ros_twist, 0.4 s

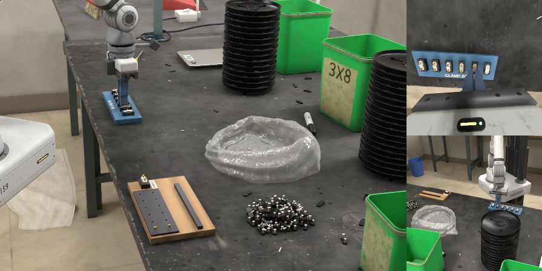R 279 341 806, 0 0 -100, 70 -71 0, 4. Camera 919 -1003 1385, -27 87 -42, 95 31 3

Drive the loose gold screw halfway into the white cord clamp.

twist: {linear: {x: 0.000, y: 0.000, z: -0.001}, angular: {x: 0.00, y: 0.00, z: -1.75}}
gripper: {position: 0.000}
